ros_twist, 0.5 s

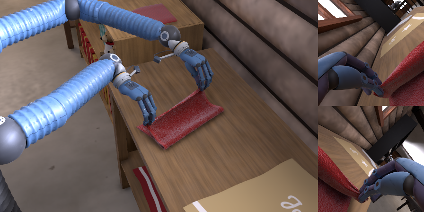R 728 386 878, 45 -20 -87, 79 -36 50, 0, tips 14 29 145, 22 40 141, 7 44 143, -10 42 138. L 837 627 882, 47 -16 -87, -79 36 -49, 1, tips 14 -27 144, 22 -44 142, 7 -43 143, -10 -42 138. Camera 1100 -406 1710, -30 69 -66, 92 39 0

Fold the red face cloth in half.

right_twist: {linear: {x: -0.025, y: 0.014, z: -0.089}, angular: {x: 0.00, y: 0.00, z: 0.00}}
right_gripper: {position: 0.000}
right_thumb: {thumb_x: 0.000, thumb_y: 0.000, thumb_z: 0.000}
right_index: {index_x: 0.000, index_y: 0.000, index_z: 0.000}
right_middle: {middle_x: 0.000, middle_y: 0.000, middle_z: 0.000}
right_ring: {ring_x: 0.000, ring_y: 0.000, ring_z: 0.000}
left_twist: {linear: {x: -0.031, y: 0.015, z: -0.093}, angular: {x: -0.01, y: -0.01, z: 0.01}}
left_gripper: {position: 0.000}
left_thumb: {thumb_x: 0.000, thumb_y: 0.000, thumb_z: 0.000}
left_index: {index_x: -0.002, index_y: 0.003, index_z: 0.000}
left_middle: {middle_x: 0.000, middle_y: 0.000, middle_z: 0.000}
left_ring: {ring_x: 0.000, ring_y: 0.000, ring_z: 0.000}
